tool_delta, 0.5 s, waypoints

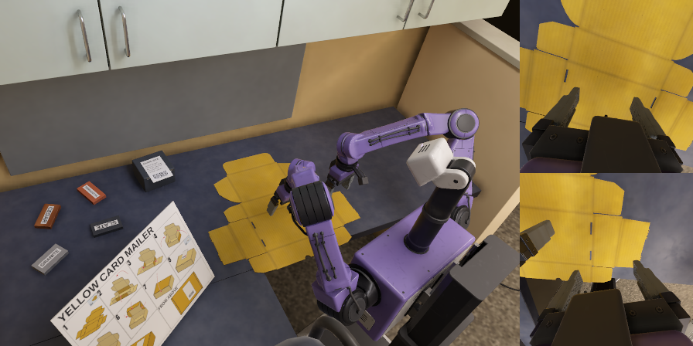R 377 1053 990, 0 100 -1, 75 1 67, 94. L 198 1114 959, -13 98 17, 84 2 54, 94. Base. Camera 1188, 7 71 70, 99 -11 0

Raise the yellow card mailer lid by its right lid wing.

R643520518506495443500 L432542509486525536500 B500500500
